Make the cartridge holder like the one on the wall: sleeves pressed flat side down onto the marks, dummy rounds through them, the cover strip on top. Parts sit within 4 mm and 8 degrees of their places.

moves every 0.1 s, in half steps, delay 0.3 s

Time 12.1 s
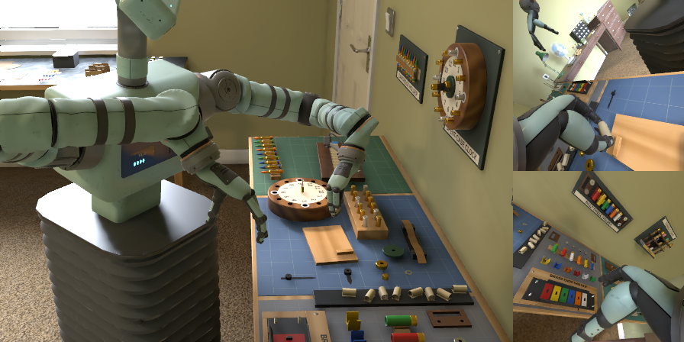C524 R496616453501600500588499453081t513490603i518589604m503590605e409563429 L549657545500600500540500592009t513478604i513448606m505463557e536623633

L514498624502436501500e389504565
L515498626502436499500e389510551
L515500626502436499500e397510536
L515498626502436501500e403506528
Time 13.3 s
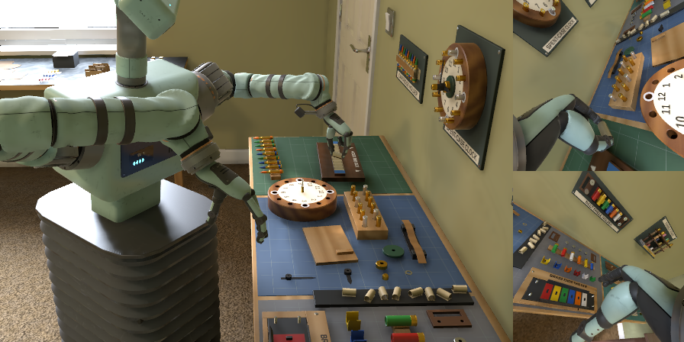C524 R496616453500600499588499453081t513490603i518589604m503590605e409563429 L561657628500600499413500550009t513478605i513449606m505463556e475619668

L500558529502466501500
L497536510502482501500
hold
hold
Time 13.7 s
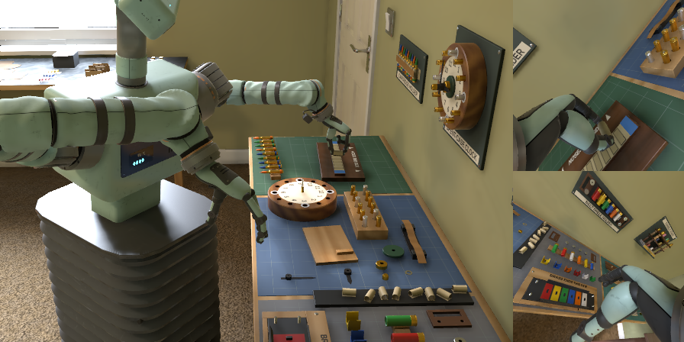C524 R496616453500600499588499453081t513490603i518589604m503590605e409563429 L564667648500600500400500508009t514478605i513449606m505463556e469625666

hold
hold
hold
hold
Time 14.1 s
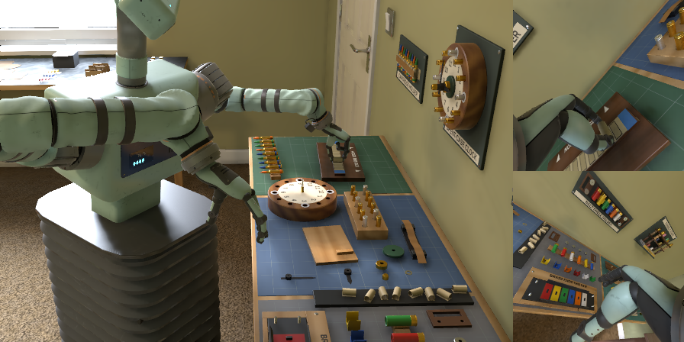C524 R496616453500600499588499453081t513490603i518589604m503590605e409563429 L564672649500600500400500500009t514478605i513449606m505463556e469628665

L498498499
hold
hold
L502498492498502499500
L506498485
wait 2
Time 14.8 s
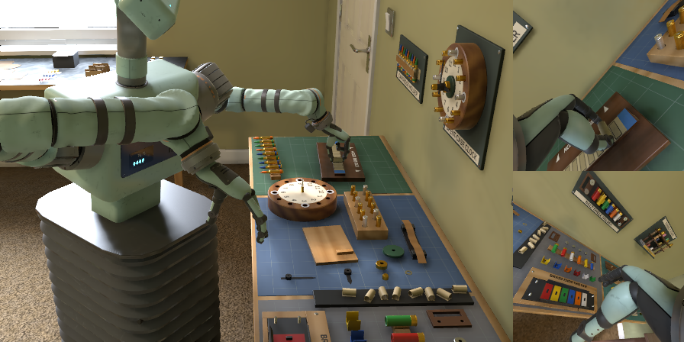C524 R496616453500600499588499453081t513490603i518589604m503590605e409563429 L565672649500600500400500501009t514478605i513449606m505463556e469629665

L498496499
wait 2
L498504499
L500512500
L500512500
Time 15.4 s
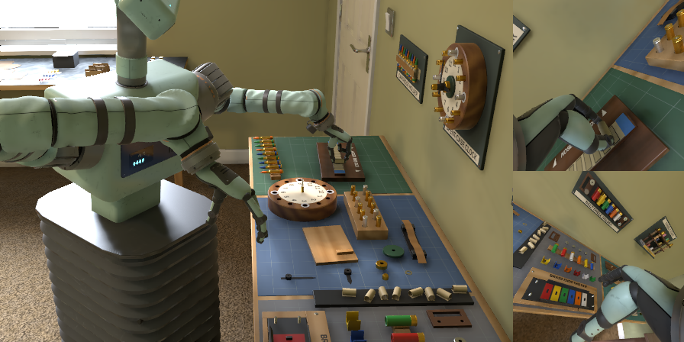C524 R496616453500600499588499453081t513490603i518589604m503590605e409563429 L565672647500600500400500501009t514478605i513449606m505463556e470629665

L498510499
L496506499
L496502499501500498500
hold
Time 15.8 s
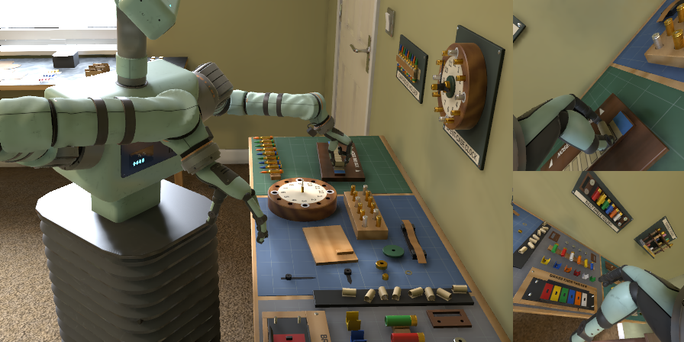C524 R496616453500600499588499453081t513490603i518589604m503590605e409563429 L566675647500600500400500501009t514478605i513449606m505463556e471630664

hold
hold
Lt500494499i501505499
Lt500498500i500502500
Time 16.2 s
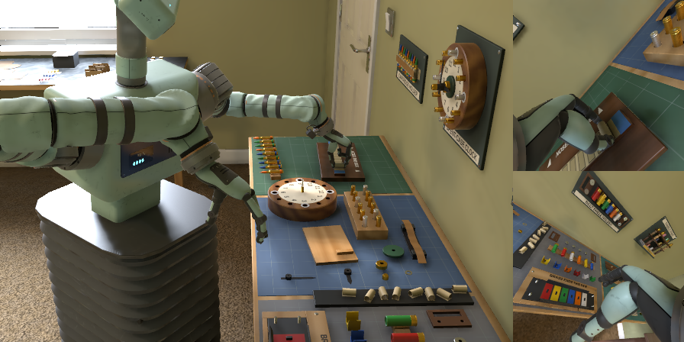C524 R496616453501600499588499453081t513490603i518589604m503590605e409563429 L565676647501600500400501501009t514478605i513449606m505463556e470632663

L498498501t500501500i500499500
Lt500501500
Lt500501500i500498500
Lt500502500i499497500
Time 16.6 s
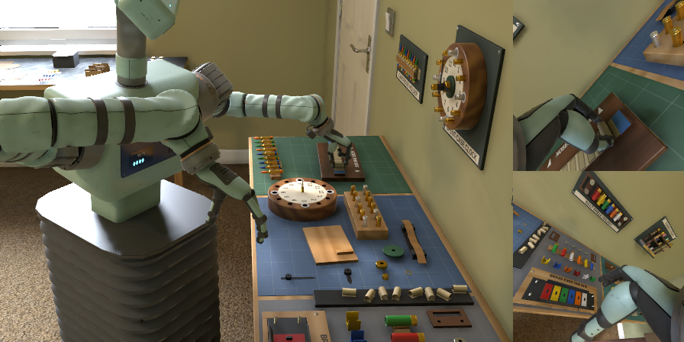C524 R496616453500600499588499453081t513490603i518589604m503590605e409563429 L565676647501600500400501501010t514479605i513448606m505463556e470632663

Lt500505500i499492500m500500501
Lt500511499i500485499m500500502
Lt499508499i500488499
Lt499504500i500493500m500500505
